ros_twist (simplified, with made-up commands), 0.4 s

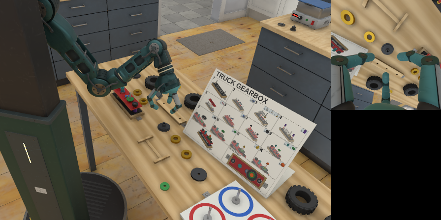R 152 -415 125, 0 0 -100, 61 79 0, 59, tips 0 -38 144, 33 19 145, -33 19 145. Base. Camera -740 -565 836, 77 13 -63, 21 -98 5

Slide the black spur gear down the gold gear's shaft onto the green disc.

twist: {linear: {x: 0.003, y: 0.000, z: 0.000}, angular: {x: 0.00, y: 0.00, z: 0.00}}
gripper: {position: 0.059}
thumb: {thumb_x: 0.000, thumb_y: 0.000, thumb_z: 0.000}
index: {index_x: 0.000, index_y: 0.000, index_z: 0.000}
middle: {middle_x: 0.000, middle_y: 0.000, middle_z: 0.000}
cmd_vel: {linear: {x: 0.003, y: 0.000}, angular: {z: -0.172}}
